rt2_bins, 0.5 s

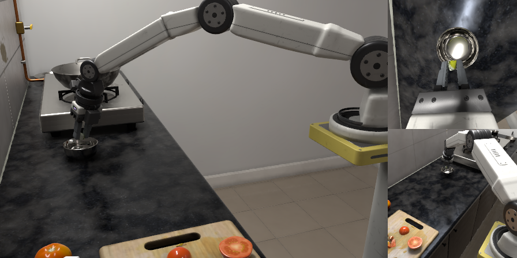R 647 -427 75, 26 -21 -94, -89 -44 -14, 17. Camera 666 587 445, -30 -89 -35, -95 32 0

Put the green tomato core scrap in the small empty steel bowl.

0 133 112 124 126 128 128 200
